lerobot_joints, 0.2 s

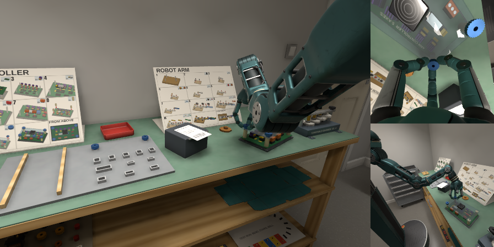R joints 26 40 76 -24 -84 -145, 555 -283 72, 0 0 -100, -41 91 0, 19, tips 0 -16 151, 17 10 152, -16 9 151. Torso joints 676. Base. Camera -7 290 365, 83 -43 -36, -45 -89 3
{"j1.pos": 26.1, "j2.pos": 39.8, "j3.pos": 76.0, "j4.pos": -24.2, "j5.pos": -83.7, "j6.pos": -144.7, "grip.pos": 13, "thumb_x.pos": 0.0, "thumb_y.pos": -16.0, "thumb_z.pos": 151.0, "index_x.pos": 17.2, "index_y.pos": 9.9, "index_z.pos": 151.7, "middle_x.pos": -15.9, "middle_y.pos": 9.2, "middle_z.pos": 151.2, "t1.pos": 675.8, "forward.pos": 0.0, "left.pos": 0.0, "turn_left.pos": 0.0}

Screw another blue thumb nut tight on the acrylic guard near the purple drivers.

{"j1.pos": 24.1, "j2.pos": 43.5, "j3.pos": 68.7, "j4.pos": -34.6, "j5.pos": -90.8, "j6.pos": -125.1, "grip.pos": 3, "thumb_x.pos": 0.0, "thumb_y.pos": 0.0, "thumb_z.pos": 142.5, "index_x.pos": -7.4, "index_y.pos": -4.1, "index_z.pos": 136.1, "middle_x.pos": 7.7, "middle_y.pos": -3.9, "middle_z.pos": 136.6, "t1.pos": 675.8, "forward.pos": 0.0, "left.pos": 0.0, "turn_left.pos": 0.0}
